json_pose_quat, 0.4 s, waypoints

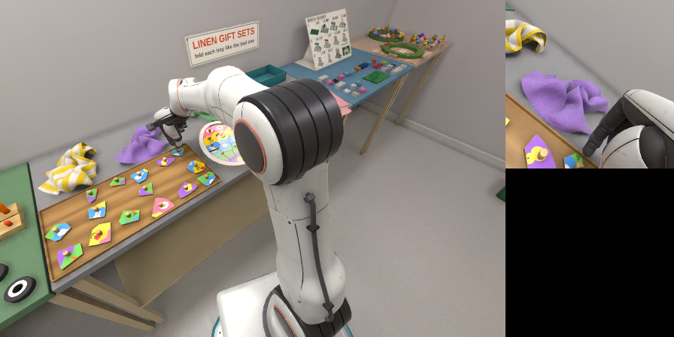R 693 221 53, 6 3 -100, 89 45 7, 7, tips 21 46 177, 22 86 178, 8 62 106, -14 57 94, -30 56 85. Base. Camera 17 132 583, 64 -21 -74, -31 -95 0
{"arm": {"position": [0.693, 0.221, 0.053], "rotation": [0.018, 0.525, 0.850, 0.027], "gripper": 0.007, "thumb": [0.021, 0.046, 0.177], "index": [0.022, 0.086, 0.178], "middle": [0.008, 0.062, 0.106], "ring": [-0.014, 0.057, 0.094], "little": [-0.030, 0.056, 0.085]}, "base": [0.000, 0.000, 0.000]}

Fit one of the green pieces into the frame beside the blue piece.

{"arm": {"position": [0.693, 0.221, 0.038], "gripper": 0.000, "thumb": [0.021, 0.051, 0.177], "index": [0.023, 0.082, 0.178], "ring": [-0.014, 0.057, 0.093]}}
